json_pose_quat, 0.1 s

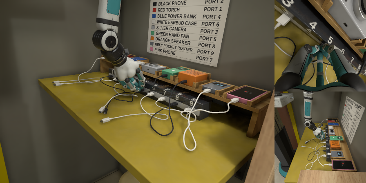R 538 -99 47, 64 0 -77, -16 -98 -14, 10, tips 0 -13 148, 10 -3 147, 7 10 147, -9 10 148, -12 -4 148. Base. Camera 27 -681 300, 62 71 -34, 77 -64 5
{"arm": {"position": [0.538, -0.099, 0.047], "rotation": [0.037, -0.934, 0.101, -0.340], "gripper": 0.010, "thumb": [0.000, -0.013, 0.148], "index": [0.010, -0.003, 0.147], "middle": [0.007, 0.010, 0.147], "ring": [-0.009, 0.010, 0.148], "little": [-0.012, -0.004, 0.148]}, "base": [0.000, 0.000, 0.000]}

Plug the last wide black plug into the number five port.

{"arm": {"position": [0.540, -0.099, 0.048], "rotation": [0.038, -0.931, 0.099, -0.348], "gripper": 0.000, "thumb": [0.000, -0.012, 0.147], "index": [0.010, -0.003, 0.146], "middle": [0.006, 0.008, 0.146], "ring": [0.000, -0.005, 0.138], "little": [0.001, 0.006, 0.139]}}
